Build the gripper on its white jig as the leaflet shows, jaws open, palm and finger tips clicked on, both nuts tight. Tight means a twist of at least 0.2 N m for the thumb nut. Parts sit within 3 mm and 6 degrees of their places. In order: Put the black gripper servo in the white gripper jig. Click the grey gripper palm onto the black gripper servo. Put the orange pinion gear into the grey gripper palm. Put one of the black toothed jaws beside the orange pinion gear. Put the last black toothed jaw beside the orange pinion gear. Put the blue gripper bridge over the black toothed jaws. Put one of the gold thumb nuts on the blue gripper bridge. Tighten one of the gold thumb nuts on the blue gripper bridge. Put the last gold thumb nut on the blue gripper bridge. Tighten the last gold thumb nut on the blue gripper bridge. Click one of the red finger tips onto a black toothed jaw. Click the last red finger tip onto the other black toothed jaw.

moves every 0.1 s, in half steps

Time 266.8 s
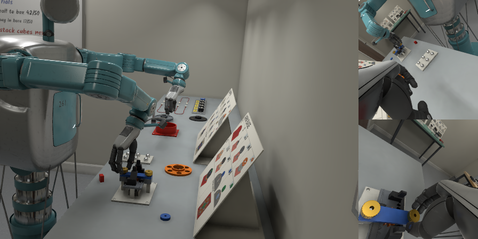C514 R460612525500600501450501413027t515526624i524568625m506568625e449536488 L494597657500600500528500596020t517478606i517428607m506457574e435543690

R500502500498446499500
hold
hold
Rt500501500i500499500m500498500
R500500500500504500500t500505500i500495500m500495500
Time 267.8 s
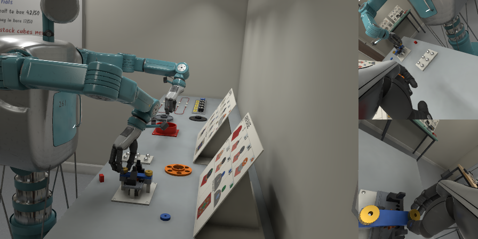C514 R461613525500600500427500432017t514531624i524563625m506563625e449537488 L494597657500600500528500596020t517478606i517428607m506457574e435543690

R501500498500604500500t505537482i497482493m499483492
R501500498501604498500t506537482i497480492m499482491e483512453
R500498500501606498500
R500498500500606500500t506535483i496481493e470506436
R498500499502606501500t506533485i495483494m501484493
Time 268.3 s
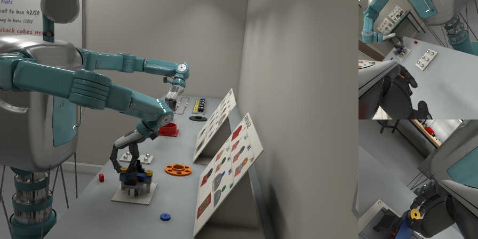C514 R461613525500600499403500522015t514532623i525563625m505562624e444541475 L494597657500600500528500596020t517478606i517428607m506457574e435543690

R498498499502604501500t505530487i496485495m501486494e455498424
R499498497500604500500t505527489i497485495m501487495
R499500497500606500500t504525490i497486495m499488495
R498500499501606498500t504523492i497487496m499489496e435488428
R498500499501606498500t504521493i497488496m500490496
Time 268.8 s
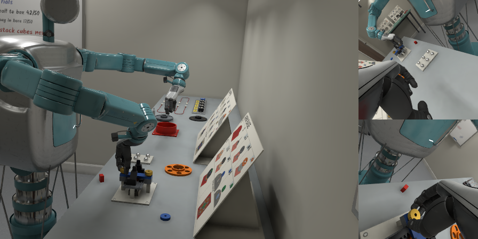C514 R461613524500600499464501593016t514531624i524563625m505563625e430540456 L493596657500600500528500596020t517478606i517428607m506457574e435543690

R498500499501602498500t504520493i498489496e442474449
R498500499501588498500
R498500499501570498500
R498500499502540501500t504524491i498487495m499489495
R499500502502514501500t504526490i497486495m499488495
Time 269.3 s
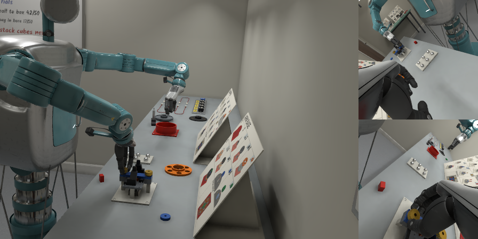C514 R461613524500600500525500597016t515531624i525563625m506563625e420534448 L493597657500600500528500596020t517478606i517428607m506457574e435543690

Rt504527489i497485495m499487494
Rt504528489
Rt503522492i498488496m500490496
R498500499500496500500t501507498i499496499m500497499
R498500499500486500500t500499500i500501500m500501500
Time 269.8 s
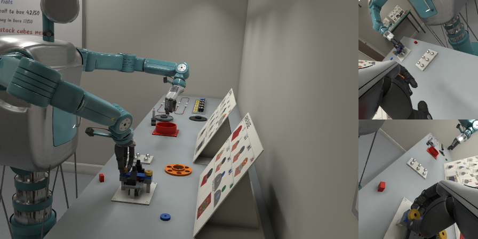C514 R460613525500600500522500597018t515530624i524564625m506563625e420534448 L494597657500600500528500596020t517478606i517428607m506457574e435543690

R501500498498458499500t500499500i500501500m500501500
R500498500498428499500t500499500i500502500m500502500
R501496503500406500500t500498500i500502500m500502500
R501496503502394501500t500497500i500503500m500503500
R501496503500388500500i500502500e567516567
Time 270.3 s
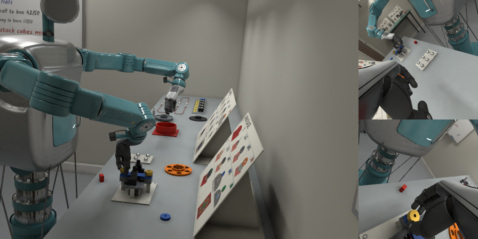C514 R461612525500600500449500586025t515527624i524568625m506567625e429541455 L493597657500600500528500596020t517478606i517428607m506457574e435543690

R501498503500388500500t500498500i500500499
R502500501498388499500i500499500e564500583
R500502500498386499500
R500500500498386499500i499501500e547492581
R502502501498386499500
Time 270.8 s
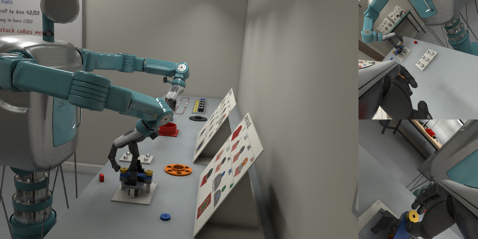C514 R460612525499600501400499500027t515526624i524568625m506568625e444542475 L494597657500600500528500596020t517478606i517428607m506457574e435543690

R503504499497386497500e529488566
R501506498497388497500
R500502500499412497500m501501500
R502500501498456499500
R503500499498488499500
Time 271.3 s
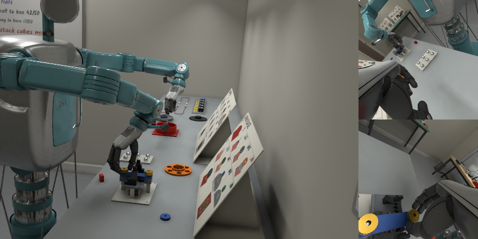C514 R460612525500600500425500434027t515526624i523568625m507568625e449540486 L493597657500600500528500596020t517478606i517428607m506457574e435543690

hold
hold
R500502500500502500500t500504500i500497500m500495500
R501502498500504500500
R501500498500506500500t500504500m500495500
R501500498500510500500t500499500i500497500m499500500e501494498
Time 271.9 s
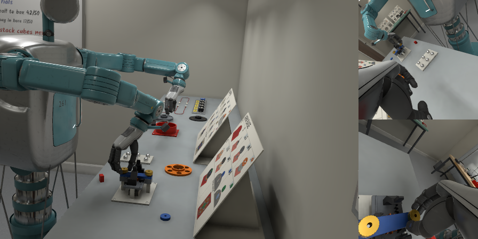C514 R461613525500600500423500437022t515528624i523566625m507565626e449540486 L493597657500600500528500596020t517478606i517428607m506457574e435543690

R500500500500522500500i500497501
R502500501500538500500i500497501
R502500501500554500500t501507499i500498500m500496499
R500500500500562500500t502519495i499493497m500490496
R500500500500564500500t503525492i498490496m500487495e486504467
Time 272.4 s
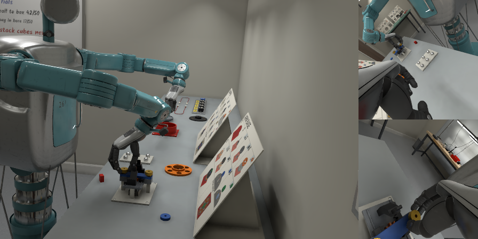C514 R461613525500600500403500475018t515530624i524563625m506564625e447541482 L494597657500600500528500596020t517478606i517428607m506457574e435544690

R500500500500566500500t503527489i498488495m499486494
R501500498500566500500
R499500497500566500500t503528489i498486495m499484494e478502456
R498500499501566498500m500484493
R500500500501566498500t504530487i498485494m500483492
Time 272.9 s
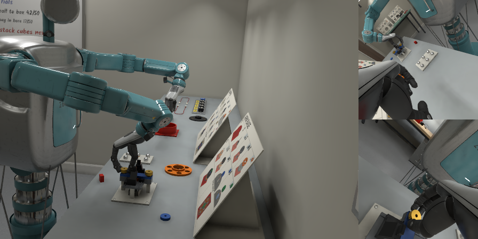C514 R461613525501600499407501535016t514531624i523562625m505563625e442542471 L493597657500600500528500596020t517478606i517428607m506457574e435544690

R500500500502566501500t505531486e468500452
R500500500502564501500t505530487i498486495
R501500498500564500500t506531486
R501500498500564500500t506530487
R500500500500548500500t506528488i497487495e470494466
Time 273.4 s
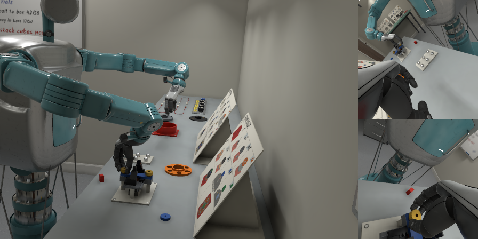C514 R461613524500600500441500581015t512532623i525561625m505564625e433542459 L493597657500600500528500596020t517478606i517428607m506457574e435543690

R502500501500532500500t507527489i497488496m500483493
R502500501500524500500t508526490m500484493
R503500499501522498500t509525490i497489496
R500500500500494500500t509525491
hold
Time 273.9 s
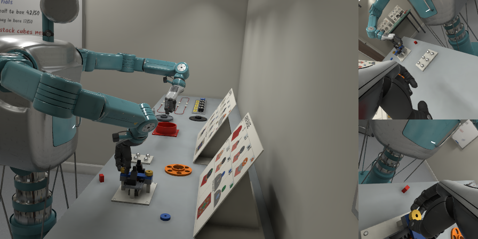C514 R460613524500600500450500586016t512532624i524562625m506564625e430542456 L493597657500600500528500596020t517478606i517428607m506457574e435543690

hold
hold
hold
Rt505516495i499493498m500491496
Rt501503500i500499500m500498500
Rt500499500i500501500m500501500
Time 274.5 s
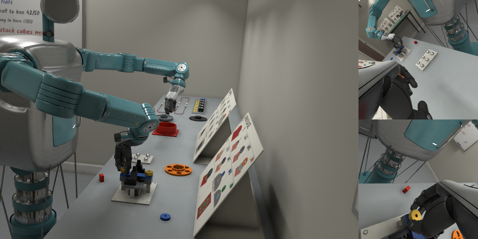C514 R460613525500600500449500586018t512530624i525562625m506565626e431542457 L493597657500600500528500596020t517478606i517428607m506457574e435543690

Rt500499500i499502500m500501500
Rt501498500i499502500m500502500
Rt501498500i500502500m500502500
Rt501497500i500503500m500503500
hold
Rm500500499
Rt501499500
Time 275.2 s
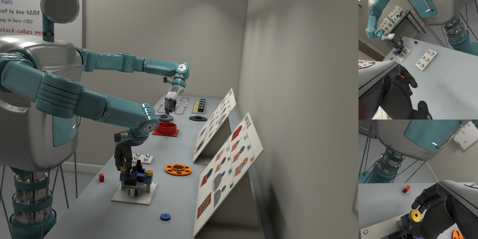C514 R461613524500600500449500586026t513526624i524567625m506568625e431542457 L494597657500600500528500596020t517478606i517428607m506457574e435543690

R500500500500508500500t502499500
R503500499500530500500m501500500
R503500499500542500500i500501500
R501500498501528498500e483490483
hold
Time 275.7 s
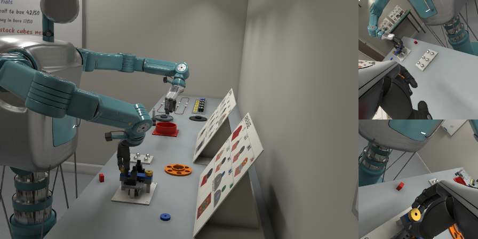C514 R461613524500600500469500595028t515525624i524568625m506568625e427541453 L493597657500600500528500596020t517478606i517428607m506457574e435543690

R500500500
hold
Rt501504500i500496500m500496500
R499498502
R501498504499500502500t500504500i500496500m500495500
Rt500504500i500495500m500495500
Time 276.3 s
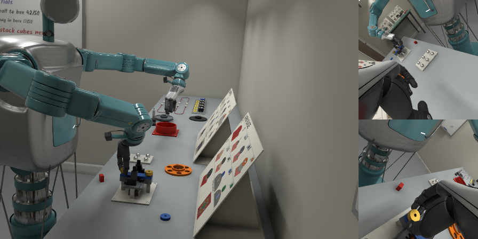C514 R461613525500600500469500595021t515528624i524565625m507565625e427541453 L493597657500600500528500596020t517478606i517428607m506457574e435543690

R499500502t500504499i499498499m500499499
Rt502519494i498492497m499493496
R500500500500502500500t504533486i497485494m499486493
R500500500500506500500t504537482i497482493m499483492
R500500500500510500500i498481493
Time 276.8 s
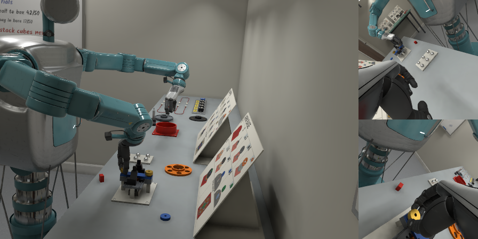C514 R461613525500600500471500596016t516532623i523564625m506563624e427541453 L494597657500600500528500596020t517478606i517428607m506457574e435543690

R500498500500516500500t504536483i498480493m499483492
R499498502500520500500
R499500502500522500500
R500500500501522498500t505533484i495483493m501485493
R500498500501522498500t505531486i495485494m501486494
